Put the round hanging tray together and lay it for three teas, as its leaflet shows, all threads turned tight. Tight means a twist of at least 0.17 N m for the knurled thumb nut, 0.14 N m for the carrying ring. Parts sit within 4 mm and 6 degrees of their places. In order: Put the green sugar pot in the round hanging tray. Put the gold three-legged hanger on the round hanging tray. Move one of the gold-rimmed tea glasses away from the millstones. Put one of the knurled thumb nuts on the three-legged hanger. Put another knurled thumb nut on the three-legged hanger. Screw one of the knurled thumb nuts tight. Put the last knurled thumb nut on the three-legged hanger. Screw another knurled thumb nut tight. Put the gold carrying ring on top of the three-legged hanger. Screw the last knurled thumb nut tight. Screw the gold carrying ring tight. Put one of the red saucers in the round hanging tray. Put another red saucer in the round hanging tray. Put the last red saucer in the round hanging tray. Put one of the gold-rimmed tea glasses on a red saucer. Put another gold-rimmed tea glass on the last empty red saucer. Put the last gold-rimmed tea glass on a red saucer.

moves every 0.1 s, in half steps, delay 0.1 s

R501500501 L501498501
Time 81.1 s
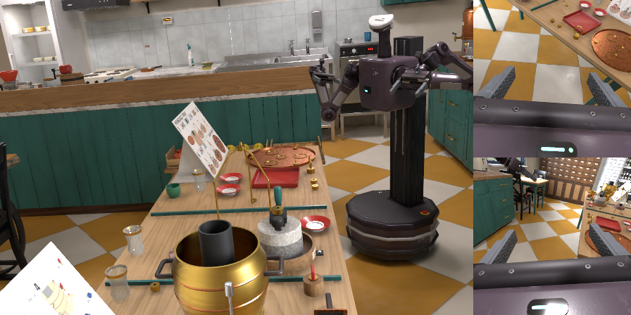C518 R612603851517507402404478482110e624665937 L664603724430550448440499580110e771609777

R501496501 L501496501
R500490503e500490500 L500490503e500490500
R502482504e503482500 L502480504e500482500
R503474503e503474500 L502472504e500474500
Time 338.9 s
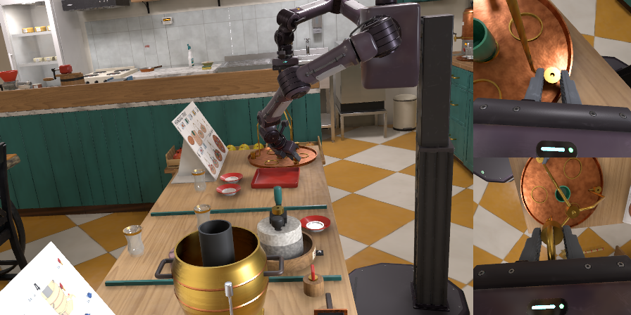C518 R545589746499600500401499513032e611503777 L548661715552571548568500427024e541564625

hold
hold
hold
hold
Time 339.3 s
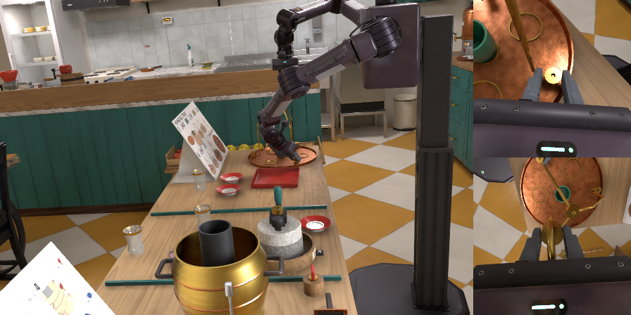C518 R545589746499600500401499513032e611503777 L548661715552571548568500426029e541564626

hold
hold
R492502506501500499500 L495490490
R479506516 L488480483
R470514521 L481472480
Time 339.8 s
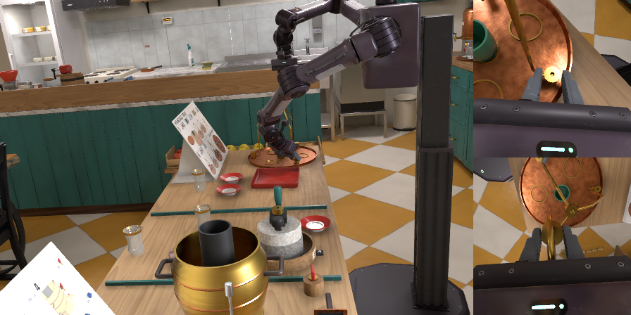C518 R544590747500600500401500513032e610503776 L547660714551571548568500427029e541564625

R465522523500498500500 L479470478500498497500
R471524514 L478476477500488497500
R480520504 L477484478501474499500
R493510496 L472490471504460498500
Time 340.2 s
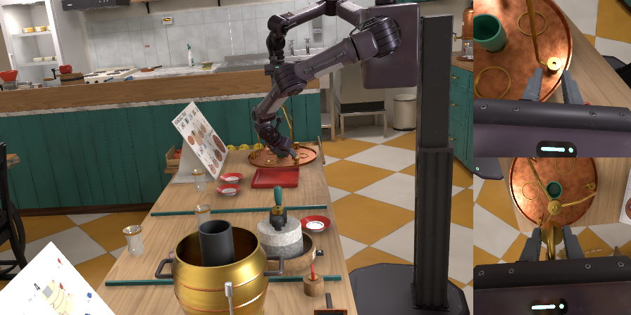C518 R536595752501600500401501512032e605505775 L542655710549571551573500431029e538560618

L465492467506448497500
L458492463506442497500
R501498499 L453494459506442497540
L447496451506442500540
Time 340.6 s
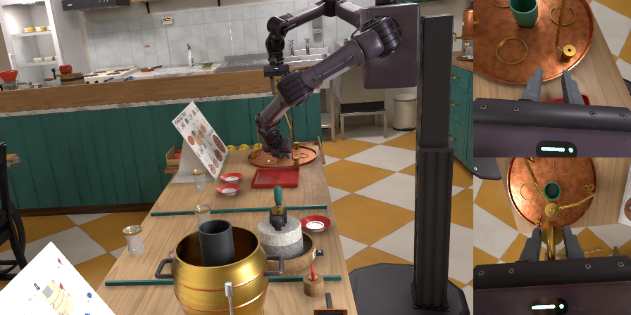C518 R536596751500600500401500512032e604505774 L533653703526568569594500465029e539565597

L440496444506440500540
L434494433506440500540
L429494426504442501540
L428496425504442501540
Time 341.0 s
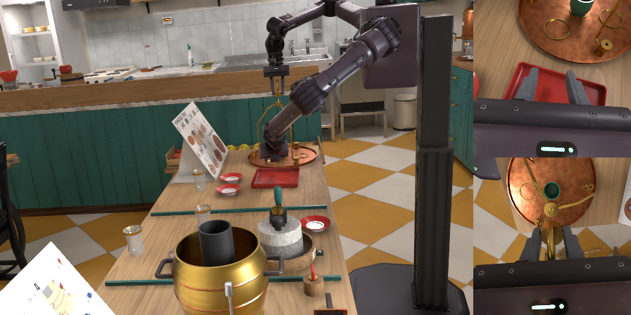C518 R536596751500600500401500512032e604505774 L519652690493565575600500510049e546568578

L431498425504442501540
L435500426504442501540
L438500432503446503500
L451500444503456503500
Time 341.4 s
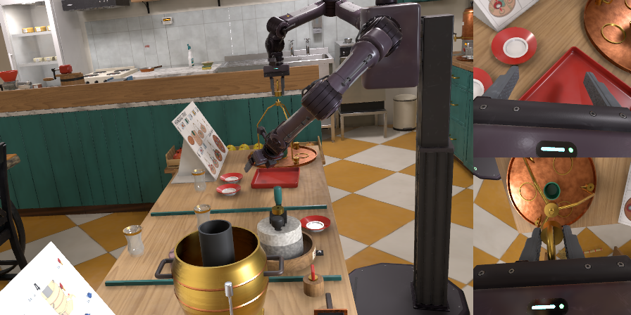C518 R536596751500600500401500512032e604505774 L503652673460563567586499551106e554569566

L467500462503468503500
L484498479501482501500
hold
hold
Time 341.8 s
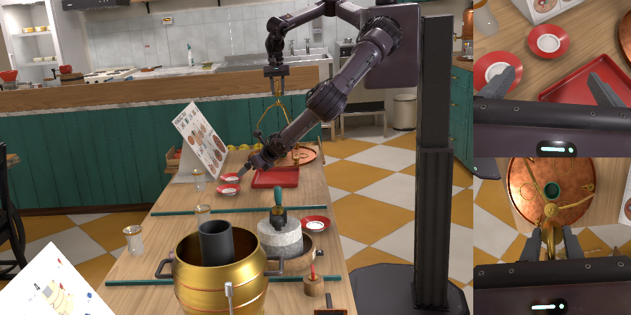C518 R536596751500600500401500512032e604505774 L497652666447562558574499568110e557570563

L503500500
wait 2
R504496498 L501498501e493496507
L503498503
hold
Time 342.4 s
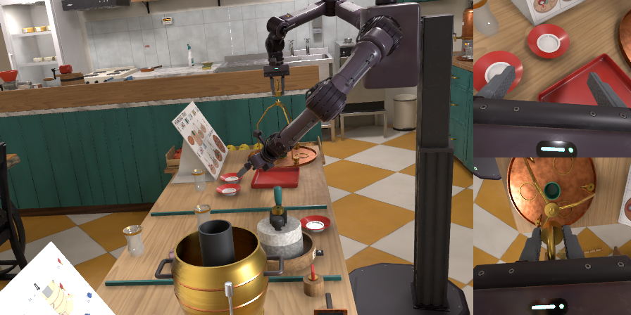C518 R536596751500600500401500512032e604505774 L497652667447562558574499567110e556570564

R503498500
hold
R503498500
R503498497
R501498493
R500498489
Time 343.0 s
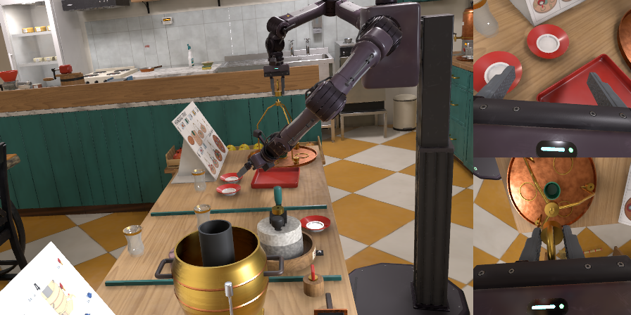C518 R536596751500600500401500513032e604505774 L497652667447562558574499567110e556570564

R501498487
R501498487
R501498487
R500500489
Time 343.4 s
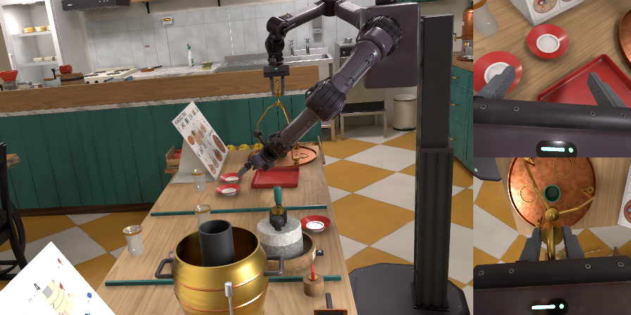C518 R535596749500600500401500512032e603505774 L497652667447562558574499567110e556570564

R500500489
R500502489
R501502490
R502504491
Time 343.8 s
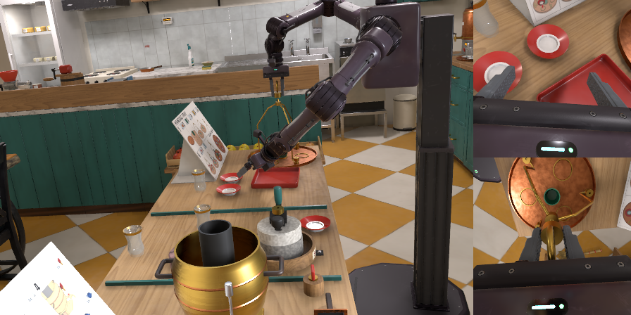C518 R535597747500600500401500512032e601505773 L497652667447562558574499567110e556570564

R503504494
R503506497
R501508499
R501510499
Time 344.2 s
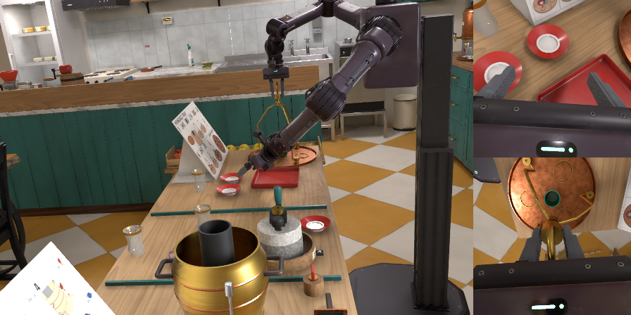C518 R535598745500600500401500512032e600506773 L497652667447562558574499567110e556570564

R503510500
R503508500
hold
hold
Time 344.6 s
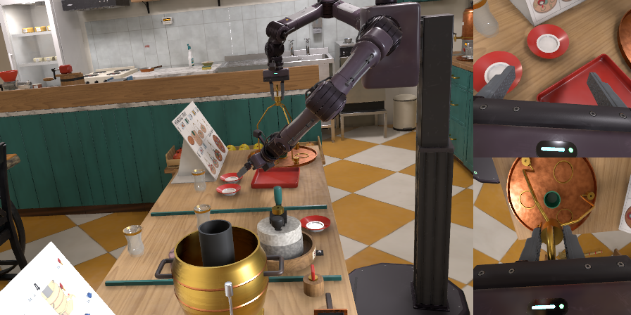C518 R535600745500600500401500512032e600507773 L497652667447562558574499567110e556570564

R503500500500530500500
R503500500501562501500
R503500500501586501500e496510502
R503500500500604500500
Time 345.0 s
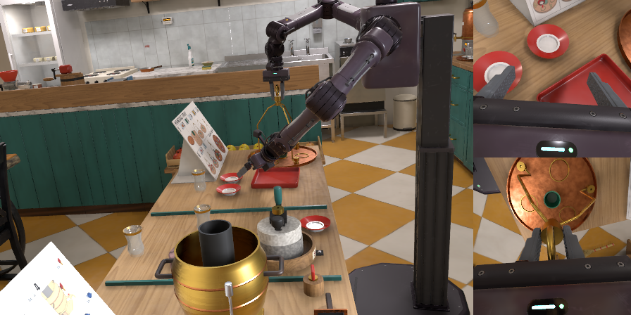C518 R535600745500600500406500535032e600508773 L497652667447562558574499567110e556570564

R503500500500614500500
R501500501501614501500e496512502
R501500501501614501500e496498496
R501500501501614501500
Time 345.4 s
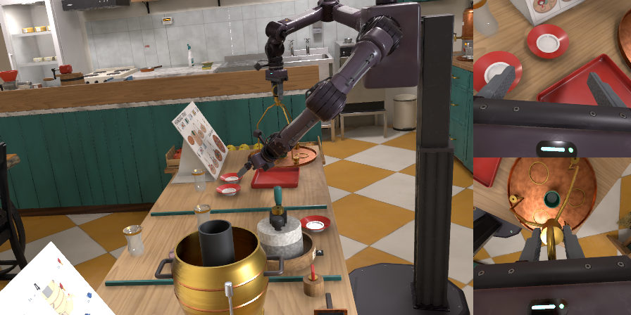C518 R535600745500600500462500593032e600511774 L497652667447562558574499567110e556570564

R501500501501614501500e496498496
R501500501501616501500e494494495
R501500501501616501500
R501500501501614501500e494496495
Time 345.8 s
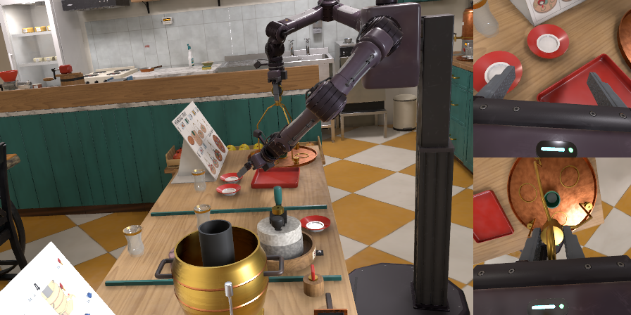C518 R535600745500600500547500588032e600510774 L497652666447562558574499568110e556570564

R503500503500614500500
R503500503500610500500e494504497
R503500503500594500500e494494495
R503500503500574500532
